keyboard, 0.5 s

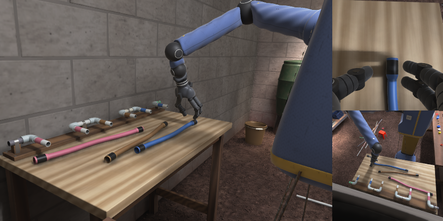R 142 331 1308, 30 91 29, 78 -6 -62, 50, tips 0 -37 176, 15 36 178, -15 36 178. Base. Camera 395, 1 24 97, 100 -4 0

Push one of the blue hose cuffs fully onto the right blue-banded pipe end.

> f3 s1 l1 x1 thumb 0 3 0 index 0 -2 0 middle 0 -2 0
